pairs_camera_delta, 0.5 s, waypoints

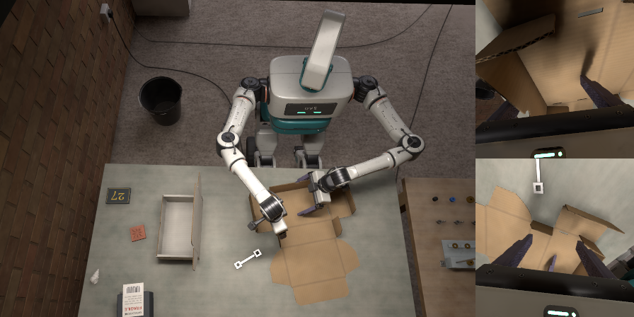R 151 251 1414, 16 35 92, -39 -84 38, 105. L 259 174 1555, -48 40 78, 12 91 -39, 120. Base. Camera 1518, 1 -39 -92

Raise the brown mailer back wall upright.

R: position x=+3 y=+54 z=+54 rotation rx=+2.1 ry=+5.7 rz=+14.0 grip=+1 | L: position x=+1 y=+5 z=+10 rotation rx=+2.3 ry=+0.4 rz=+0.2 grip=+1 | base forward=+0 left=+0 turn_left=+0.0
